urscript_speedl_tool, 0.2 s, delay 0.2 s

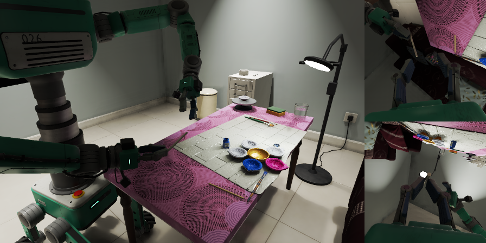R -68 327 559, 91 13 40, -40 -1 92, 6. L 12 257 701, -11 62 -78, 55 69 47, 48. Camera 480, -1 38 92, 100 3 0

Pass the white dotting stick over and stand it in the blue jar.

speedl(in_tool([-0.001, 0.002, 0.001, -0.01, 0.00, 0.00]), a=5) # right
rq_move(255) # right
speedl(in_tool([0.021, -0.033, 0.100, 0.32, -0.16, 0.05]), a=5) # left
rq_move(169) # left
